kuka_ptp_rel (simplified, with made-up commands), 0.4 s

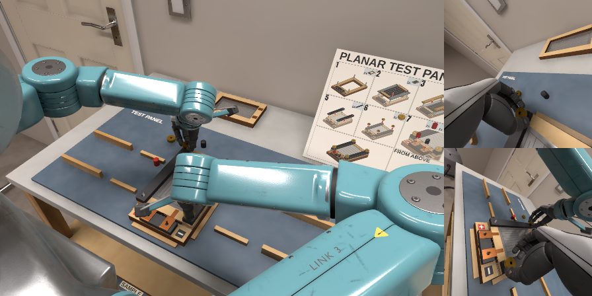R joints 110 39 -108 139 51 -62 74, 387 -63 85, 0 0 -100, 79 61 0, 29, tips 15 25 124, 23 71 125, 6 68 125. L joints 98 2 -98 70 63 -106 127, 573 60 67, 0 0 -100, -48 -88 -1, 18, tips 16 -30 124, 23 -62 125, 6 -64 125. Torso joints 268. Base. Camera 64 -313 614, 66 35 -67, 47 -88 0

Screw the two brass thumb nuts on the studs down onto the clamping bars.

R: PTP_REL {A1 4.91, A2 2.03, A3 -5.68, A4 -10.56, A5 33.11, A6 21.08, A7 -57.87}
R: GRIP(31.7)
R: SET_thumb({thumb_x -0.2, thumb_y -0.9, thumb_z 0.1})
L: PTP_REL {A1 2.73, A2 11.88, A3 -2.84, A4 18.68, A5 -6.76, A6 17.12, A7 -21.34}
L: GRIP(1.8)
L: SET_thumb({thumb_x 1.6, thumb_y -5.6, thumb_z -1.3})
L: SET_index({index_x -0.8, index_y 2.8, index_z -0.6})
L: SET_middle({middle_x 0.0, middle_y 2.5, middle_z -0.8})
SET_torso({t1 -0.9})
